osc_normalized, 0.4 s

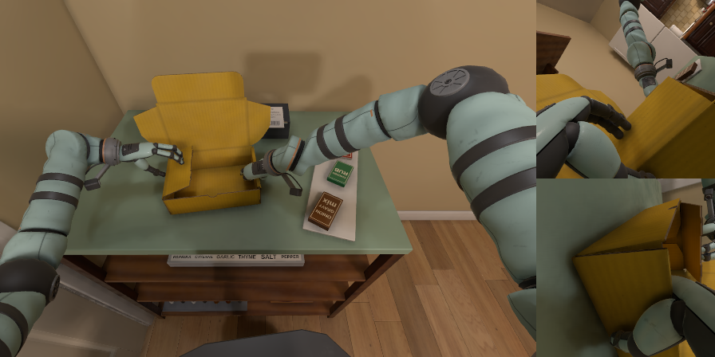R 571 -33 16, 53 -4 -85, 4 100 -3, 4, tips 9 30 103, 17 46 103, 3 48 104. L 568 184 88, 8 -55 -83, -12 82 -56, 53, tips 12 -7 105, 18 -73 106, 3 -72 105. Base. Camera 122 -9 536, 64 -9 -76, -12 -99 1

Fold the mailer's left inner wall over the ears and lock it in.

[0.000, 0.000, 0.000, 0.000, 0.000, 0.000, 1.00, 0.000, 0.000, 0.000, 0.000, 0.000, 0.000, 0.000, 0.000, 0.000, -0.017, -0.024, -0.060, 0.360, -0.100, 0.160, -0.34, 0.000, 0.000, 0.000, -0.007, 0.005, -0.001, 0.000, 0.000, 0.000, 0.000, 0.000, 0.000]
